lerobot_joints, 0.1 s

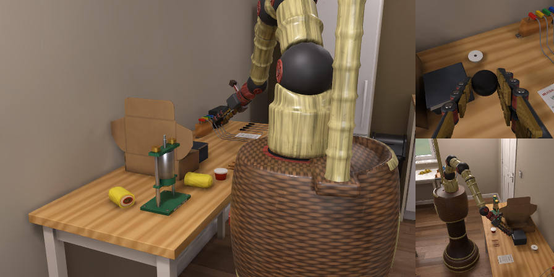R joints 77 39 44 53 90 30 61, 355 -800 1053, 62 -47 -63, -59 -80 1, 41. Torso joints 415. Base. Camera 83 917 1432, 18 -95 -26, -98 -19 -1
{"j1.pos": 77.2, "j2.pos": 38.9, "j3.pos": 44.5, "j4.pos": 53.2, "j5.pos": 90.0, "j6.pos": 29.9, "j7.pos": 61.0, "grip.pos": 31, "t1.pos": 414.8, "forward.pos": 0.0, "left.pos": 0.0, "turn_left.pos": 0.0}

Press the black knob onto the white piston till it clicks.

{"j1.pos": 76.8, "j2.pos": 29.5, "j3.pos": 47.0, "j4.pos": 60.7, "j5.pos": 88.8, "j6.pos": 31.9, "j7.pos": 60.4, "grip.pos": 22, "t1.pos": 414.7, "forward.pos": 0.0, "left.pos": 0.0, "turn_left.pos": 0.0}
